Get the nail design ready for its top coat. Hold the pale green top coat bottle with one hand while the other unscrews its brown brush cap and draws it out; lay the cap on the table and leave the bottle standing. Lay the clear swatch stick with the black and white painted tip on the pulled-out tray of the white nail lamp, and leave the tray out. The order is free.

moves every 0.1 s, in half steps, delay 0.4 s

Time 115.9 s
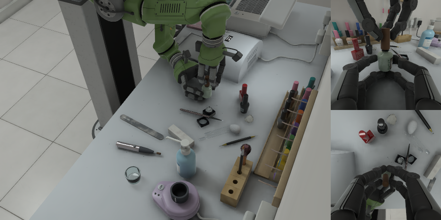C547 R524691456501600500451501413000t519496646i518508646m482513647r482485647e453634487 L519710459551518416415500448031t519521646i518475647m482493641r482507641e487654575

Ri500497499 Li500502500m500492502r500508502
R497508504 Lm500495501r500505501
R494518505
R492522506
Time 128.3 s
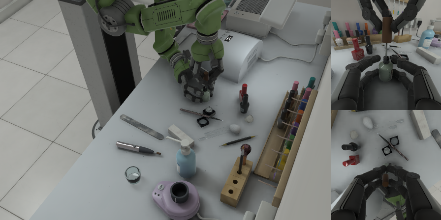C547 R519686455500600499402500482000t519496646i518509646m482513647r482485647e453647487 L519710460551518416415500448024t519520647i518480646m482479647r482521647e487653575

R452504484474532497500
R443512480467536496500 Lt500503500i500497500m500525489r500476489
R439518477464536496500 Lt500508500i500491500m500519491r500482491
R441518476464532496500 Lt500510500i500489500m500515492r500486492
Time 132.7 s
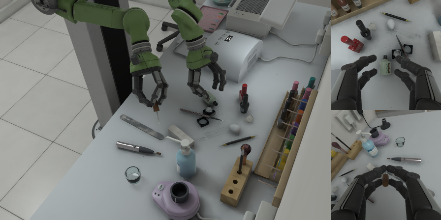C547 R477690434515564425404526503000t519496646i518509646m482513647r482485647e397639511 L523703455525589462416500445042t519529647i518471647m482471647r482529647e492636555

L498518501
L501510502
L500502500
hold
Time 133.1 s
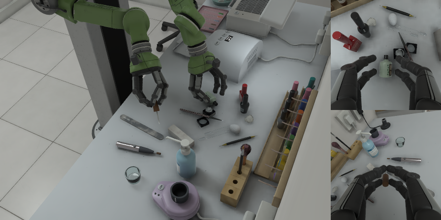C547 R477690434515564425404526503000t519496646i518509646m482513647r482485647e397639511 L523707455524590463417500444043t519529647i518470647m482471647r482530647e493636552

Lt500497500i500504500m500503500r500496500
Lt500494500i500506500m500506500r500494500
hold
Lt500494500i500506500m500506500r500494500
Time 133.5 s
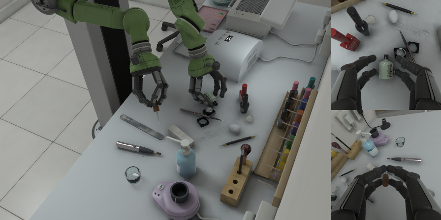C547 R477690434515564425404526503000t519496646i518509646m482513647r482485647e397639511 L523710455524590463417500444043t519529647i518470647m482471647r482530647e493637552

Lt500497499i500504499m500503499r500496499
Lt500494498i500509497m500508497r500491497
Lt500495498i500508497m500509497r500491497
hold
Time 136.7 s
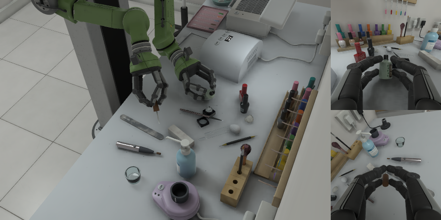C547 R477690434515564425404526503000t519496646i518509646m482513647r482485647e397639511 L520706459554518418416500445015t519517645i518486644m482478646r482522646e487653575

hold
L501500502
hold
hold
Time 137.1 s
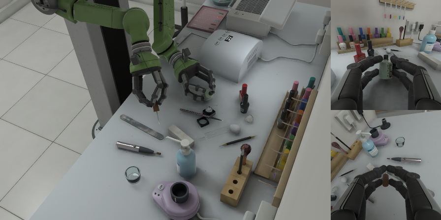C547 R477690434515564425404526503000t519496646i518509646m482513647r482485647e397639511 L520706459555514417416501445015t519517645i518486644m482478646r482522646e487653573

hold
hold
hold
hold
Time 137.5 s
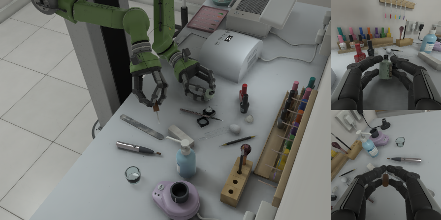C547 R477690434515564425404526503000t519496646i518509646m482513647r482485647e397639511 L520706459555514417417501445015t519517645i518486644m482478646r482522646e487653573

hold
hold
hold
hold
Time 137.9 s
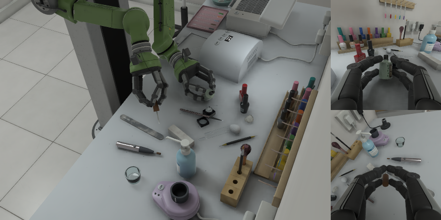C547 R477690434515564425404526503000t519496646i518509646m482513647r482485647e397639511 L520706459555514417417501445015t519517645i518486644m482478646r482522646e487653573

hold
hold
hold
hold
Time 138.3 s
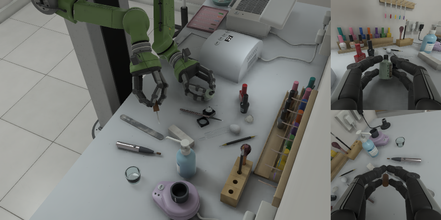C547 R477690434515564425404526503000t519496646i518509646m482513647r482485647e397639511 L520706459555514417417501445015t519517645i518486644m482478646r482522646e487653573

hold
hold
hold
hold
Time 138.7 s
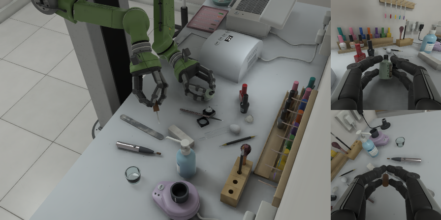C547 R477690434515564425404526503000t519496646i518509646m482513647r482485647e397639511 L520706459555514417417501445015t519517645i518486644m482478646r482522646e487653573

hold
hold
hold
hold
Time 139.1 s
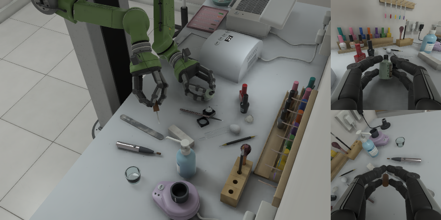C547 R477690434515564425404526503000t519496646i518509646m482513647r482485647e397639511 L520706459555514417417501445015t519517645i518486644m482478646r482522646e487653573

hold
hold
hold
hold
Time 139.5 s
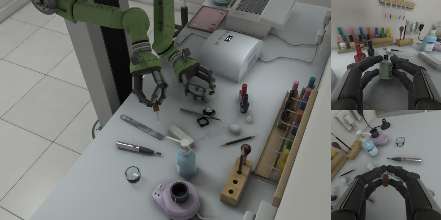C547 R477690434515564425404526503000t519496646i518509646m482513647r482485647e397639511 L520706459555514417417501445015t519517645i518486644m482478646r482522646e487653573

hold
hold
hold
hold
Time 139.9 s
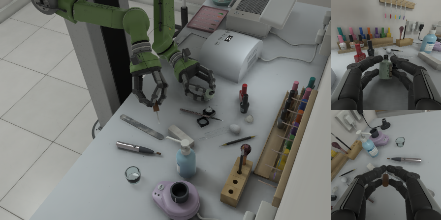C547 R477690434515564425404526503000t519496646i518509646m482513647r482485647e397639511 L520706459555514417417501445015t519517645i518486644m482478646r482522646e487653573

hold
hold
hold
L501502502498500501500
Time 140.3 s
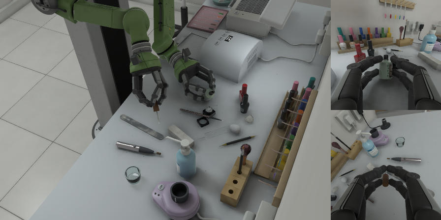C547 R477690434515564425404526503000t519496646i518509646m482513647r482485647e397639511 L520706459555514417417501445015t519517645i518486644m482478646r482522646e487653573

L501504502
L501506502499498503500
L499504503
L497504504
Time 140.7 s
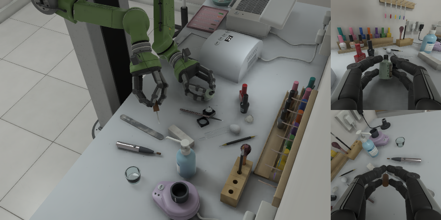C547 R477690434515564425404526503000t519496646i518509646m482513647r482485647e397639511 L520706459555514417417501445015t519517645i518486644m482478646r482522646e487653573

L498504505
L498504505
L496506506
L496506506
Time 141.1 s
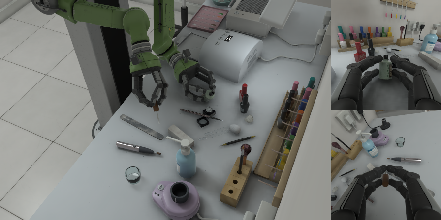C547 R477690434515564425404526503000t519496646i518509646m482513647r482485647e397639511 L520708459555514418417499444015t519517645i518486644m482478646r482522646e487653573

L498506505
L498506505
L498506505
hold
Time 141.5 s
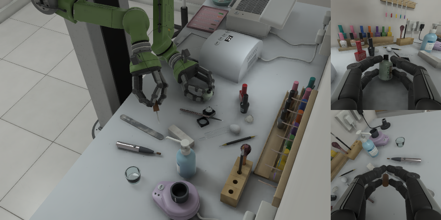C547 R477690434515564425404526503000t519496646i518509646m482513647r482485647e397639511 L519708460555514418417499444015t519517645i518486644m482478646r482522646e487653573

hold
hold
hold
hold
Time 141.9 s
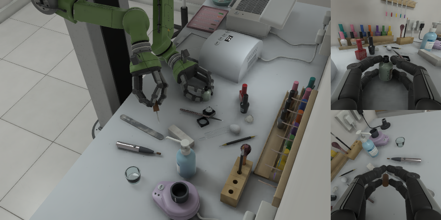C547 R477690434515564425404526503000t519496646i518509646m482513647r482485647e397639511 L519709461555514418417499444015t519517645i518486644m482478646r482522646e487653573

hold
hold
hold
hold
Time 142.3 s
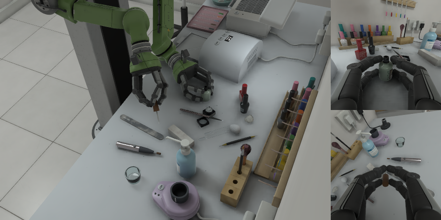C547 R477690434515564425404526503000t519496646i518509646m482513647r482485647e397639511 L519709461555514418417499444015t519517645i518486644m482478646r482522646e487653573

hold
hold
hold
hold
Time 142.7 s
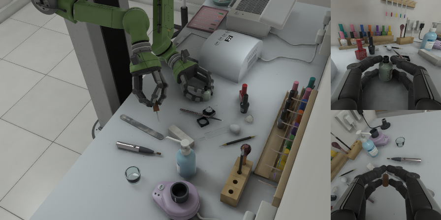C547 R477690434515564425404526503000t519496646i518509646m482513647r482485647e397639511 L519709461555514418417499444015t519517645i518486644m482478646r482522646e487653573

hold
hold
hold
hold
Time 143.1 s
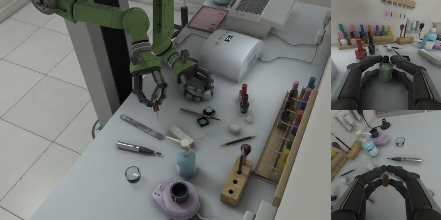C547 R477690434515564425404526503000t519496646i518509646m482513647r482485647e397639511 L519709461555514418417499444015t519517645i518486644m482478646r482522646e487653573

hold
hold
hold
hold
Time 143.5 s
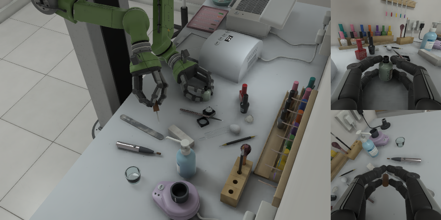C547 R477690434515564425404526503000t519496646i518509646m482513647r482485647e397639511 L519709461555514418417499444015t519517645i518486644m482478646r482522646e487653573

hold
hold
hold
Lt500505501i500495501m500503499r500497499
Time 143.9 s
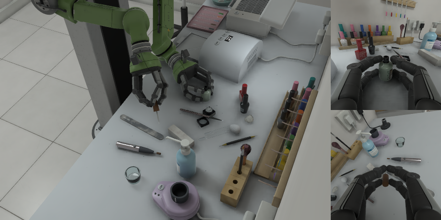C547 R477690434515564425404526503000t519496646i518509646m482513647r482485647e397639511 L519709461555514418417499444015t519517645i518486644m482478646r482522646e487653573

Lt500512502i500487502m500495500r500506500
Lt500515501i500482502m500490500r500511500
Lt500511501m500489500r500511500
Lm500493500r500507500
